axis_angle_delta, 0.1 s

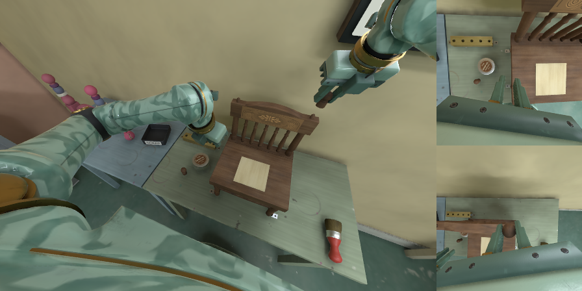R 555 -117 423, 38 8 -92, 23 -97 2, 24. L 424 153 270, 33 -9 -94, -24 -97 0, 19. Base. Head 21 52. Camera 136 27 649, 58 22 -79, 36 -93 0

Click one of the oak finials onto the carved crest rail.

right position: -0.4 0.8 -1.0; rotation: 0.24 -0.40 0.89 1.0; gripper: 0.0
left position: 0.0 0.0 0.0
base: 0.0 0.0 0.0
